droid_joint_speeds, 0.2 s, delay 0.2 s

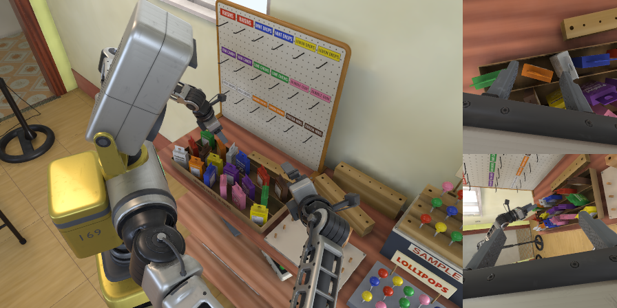R joints 73 73 -66 122 -56 45 -151, 405 -125 355, 23 85 -47, 26 -52 -81, 110. L joints 105 87 -130 123 56 -51 50, 391 369 129, 42 1 -91, 2 -100 0, 63. Torso joints 477. Base. Camera 62 -569 1002, 26 66 -70, 92 -38 -1

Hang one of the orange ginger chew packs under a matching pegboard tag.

[0.03, 0.01, -0.02, 0.01, 0.01, 0.00, 0.00, 0.00, -0.85, -0.20, 0.45, -0.24, -0.32, 0.31, 0.26, 0.43, -0.003, 0.000, 0.000, 0.00]
